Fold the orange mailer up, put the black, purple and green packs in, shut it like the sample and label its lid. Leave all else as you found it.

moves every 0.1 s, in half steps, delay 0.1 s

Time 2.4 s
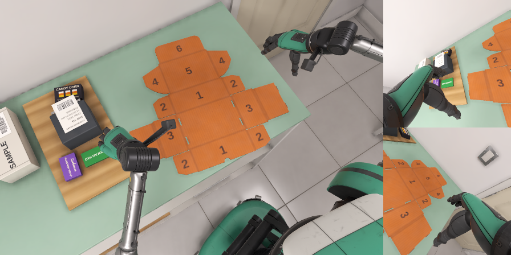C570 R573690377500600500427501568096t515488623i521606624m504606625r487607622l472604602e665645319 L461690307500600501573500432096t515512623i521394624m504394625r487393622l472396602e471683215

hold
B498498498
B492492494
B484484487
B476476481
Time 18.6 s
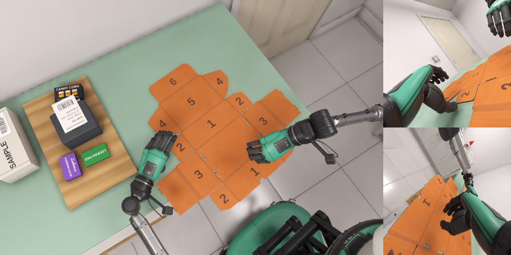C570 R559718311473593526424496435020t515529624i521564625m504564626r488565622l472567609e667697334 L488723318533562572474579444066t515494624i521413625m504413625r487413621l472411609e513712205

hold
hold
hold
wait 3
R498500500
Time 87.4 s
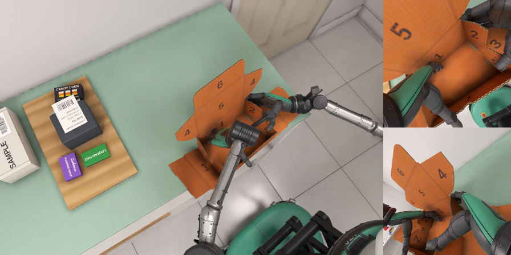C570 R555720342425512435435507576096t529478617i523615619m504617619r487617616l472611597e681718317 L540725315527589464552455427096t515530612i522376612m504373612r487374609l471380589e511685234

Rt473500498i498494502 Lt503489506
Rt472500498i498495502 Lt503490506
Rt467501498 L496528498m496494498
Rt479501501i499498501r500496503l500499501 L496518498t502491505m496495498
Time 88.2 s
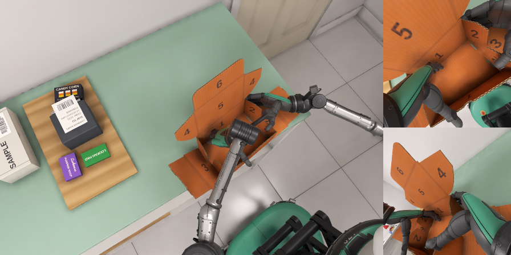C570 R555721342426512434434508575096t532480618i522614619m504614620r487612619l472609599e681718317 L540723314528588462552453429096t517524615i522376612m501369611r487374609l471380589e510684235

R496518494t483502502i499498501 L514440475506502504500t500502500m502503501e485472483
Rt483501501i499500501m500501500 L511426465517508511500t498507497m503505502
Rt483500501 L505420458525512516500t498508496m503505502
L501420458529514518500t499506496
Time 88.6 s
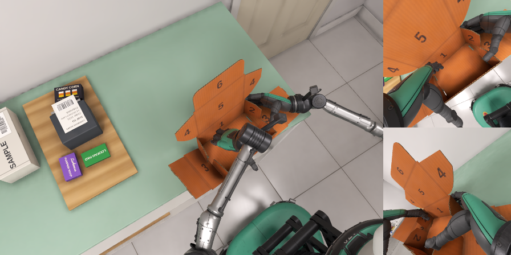C570 R555721342426512434434507575096t533480618i521615619m504614620r487610620l472607600e681718316 L542709307520594471551465422096t516529613i522376612m503373612r487374609l471380589e506679228

Rt483499500i500499500 L495428463529516516500t499497502i500505504m501506504r500505504l501505505
L488444475529520510500t500491506i500510508m500511508r500511508l501510509
L479458484528524504500t500488507i500512509m500512509r500512509l501512510
L473470492526526498500i500513508m500512508r500512508l500511508
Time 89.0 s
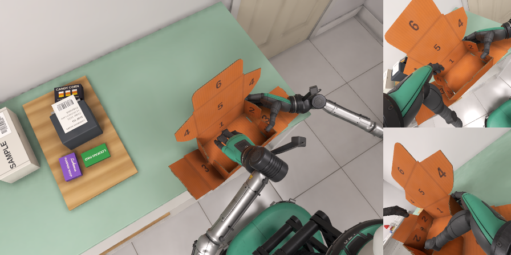C570 R555721342426512434434507575096t533478617i522616618m504615620r487610620l472607600e681718316 L539695302509599493540490409096t515522618i522386620m504385621r488385617l472391599e501676217

Rt483505503i499496502m500499500 L470476496526528496500i499514507m500513506r500512506l500509506
Rt484514506i499491504m500496501 L470478496526528496500t500497501i500515504m500513503r500513504l500510506
R498516494t485524507i499486505m500494501e501508492 L470478496528528498500t500496502i500512502m500512501r500512502
R498518494t485527507i499486505m500494502 L468478494528528496500t500493504i500509501m500511501r500511500l501506503
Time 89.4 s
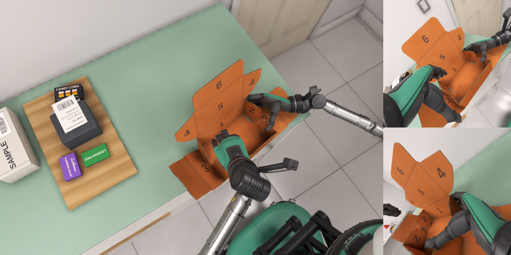C570 R555721342426512434434507575096t533483619i521610621m504611621r487610620l472607600e682718317 L534691302511599508523505403096t515517620i521402625m504399625r488398622l472400605e499679203

R498518494t485524506i499487504m500494502r500499501l500499501 L466478493526528496500t500493504i500510500m500513500r500511500l501507503
R496518496t484520504r500498501 L465478491526528496500t500490503i500513500m500513500r500511500l501509504
R494518496t484519504i499489504m500493503r500496501l500497502 L465484491528528496500t500489502i500511500m500512500r500512500l500508503
R494518496t483510504i500494503m500496503r500492501l500495503 L461490487528528496500t500490501i500505500m500505500r500510500l500509502
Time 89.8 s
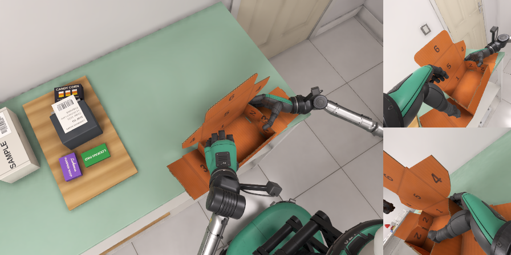C570 R556721341426512434434506575088t534500623i521601624m504603624r487607621l472605602e682717316 L527686300518595527501527404073t515504625i521416625m504415625r488414622l473412610e500681190

R496518496t483503503i500495503m500496503r500492501l500494503 L457500481530526496500t500489500i500504500m500505500r500505500l500504500
R498518494t483500502i500497501r500493500l500495503 L454510474532522497500t500489500i500503500r500503500l500500499
Rt482500501i499497501m500499500r500499500 L450520468532522497500t500490500m500503500l499497498
Rt482500501i499497501m500501500r500499500 L448522466532522498500t500499500m500501500l499498498
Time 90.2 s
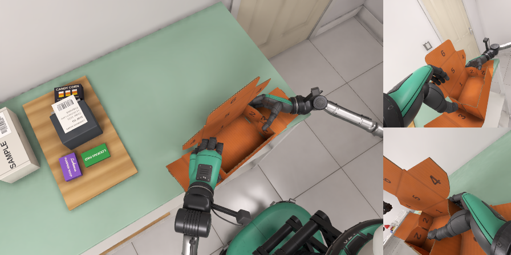C570 R556721341426512434434506575094t533493624i521603625m504602626r487603621l472600605e683717316 L519687296525587542488546412059t515493625i521419625m504419625r488418622l474418611e503682174

Rt482500501i500499501r500498501 L448522468532522498500t500492500i500506500m500504500l499500498
Rt482500501i500498501r500498501 L448522470532522497500t500497500i500501500m500501500l499497498
Rt482500501i500497501 L448524470534522497500t500496500i500499500l499500499
Rt482501501r500499500 L448526468534522497500t500498500i500497500
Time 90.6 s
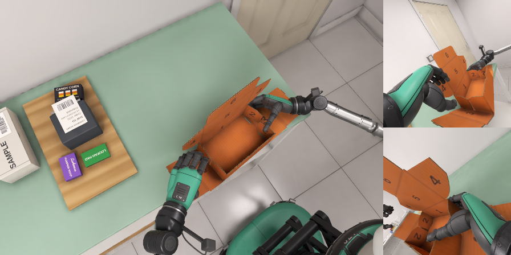C570 R556721341426512434434506575096t533489623i522606624m504603626r487603622l472599605e683717316 L507691289535573559476568430053t515488625i521420626m504420625r488419622l472416609e507684167

Rt482501501m500501500 L450534466534522499500t500504500i500493500m500494500r500495500l500497500e519578512
Ri499497501 L451550462534522499500i500494500m500493500r500494500l501497501e528612530
L451570460534522497500r500495500e538626549
Rt482501501 L453584460532524497500l500498500e541616567
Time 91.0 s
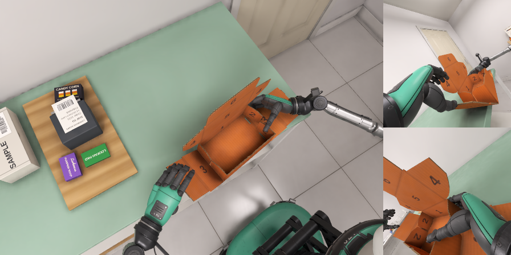C570 R556721341426512434434506575096t533488623i522606624m504604626r487602621l472599605e683717316 L497699282544558569470581450062t515492625i521415626m504414625r488414622l473413610e512704171

R498518496 L466586469526520498500e535588571
L487582487518514499500
L508574505508510501500
Ri500498501 L523568518502506500500
